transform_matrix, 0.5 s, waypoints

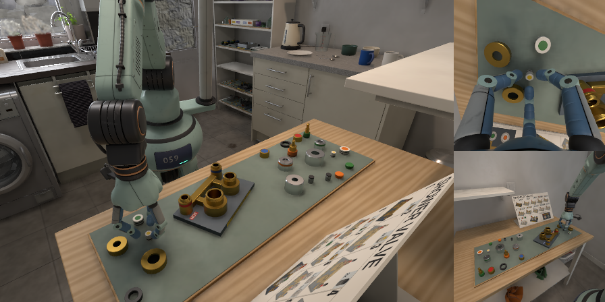R 468 -181 44, 0 0 -100, 0 100 0, 28, tips 0 -22 147, 19 11 147, -19 11 147. Base. Camera 901 -203 469, -77 39 -51, 46 89 -2
matrix: -1.000 0.000 -0.004 0.468 0.000 1.000 0.004 -0.181 0.004 0.004 -1.000 0.044; gripper: 0.028; thumb: 0.000 -0.022 0.147; index: 0.019 0.011 0.147; middle: -0.019 0.011 0.147
base: 0.000 0.000 0.000

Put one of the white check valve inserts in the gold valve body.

matrix: -1.000 0.000 -0.004 0.467 0.000 1.000 0.004 -0.181 0.004 0.004 -1.000 0.029
